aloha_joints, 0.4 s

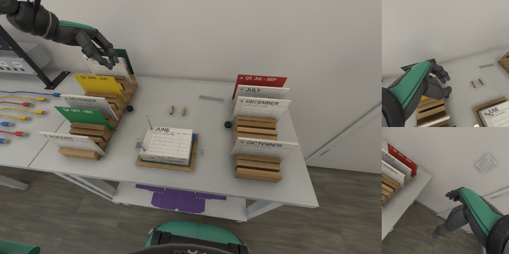R joints 116 105 -84 126 -93 76 -159, 404 -404 258, 1 1 -100, 100 0 1, 96, tips 15 -12 123, 21 106 124, 4 106 125, -13 107 122, -28 104 102. L joints 85 80 -67 101 99 -60 33, 536 312 211, -7 -49 -87, -99 -4 10, 15, tips 15 -32 125, 24 -62 125, 6 -62 126, -10 -40 66, -21 -39 60. Torso joints 223. Base. Head 8 45. Camera 143 11 464, 59 10 -80, 14 -99 -2
[1.480, 1.393, -1.175, 1.769, 1.729, -1.043, 0.572, 0.15, 0.015, -0.032, 0.125, 0.024, -0.062, 0.125, 0.006, -0.062, 0.126, -0.010, -0.040, 0.066, -0.021, -0.039, 0.060, 2.022, 1.838, -1.460, 2.199, -1.620, 1.325, -2.767, 1.00, 0.015, -0.012, 0.123, 0.021, 0.106, 0.124, 0.004, 0.106, 0.125, -0.013, 0.107, 0.122, -0.028, 0.104, 0.102, 0.223, 0.000, 0.000, 0.000, 0.139, 0.785]

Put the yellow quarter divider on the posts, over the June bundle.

[1.348, 1.578, -1.226, 1.860, 1.755, -0.638, 0.409, 0.15, 0.015, -0.033, 0.124, 0.024, -0.061, 0.125, 0.007, -0.061, 0.125, -0.010, -0.040, 0.066, -0.021, -0.039, 0.060, 2.022, 1.837, -1.460, 2.198, -1.621, 1.325, -2.767, 1.00, 0.015, -0.012, 0.123, 0.021, 0.106, 0.124, 0.004, 0.106, 0.125, -0.013, 0.107, 0.122, -0.028, 0.104, 0.102, 0.223, 0.000, 0.000, 0.000, 0.140, 0.784]
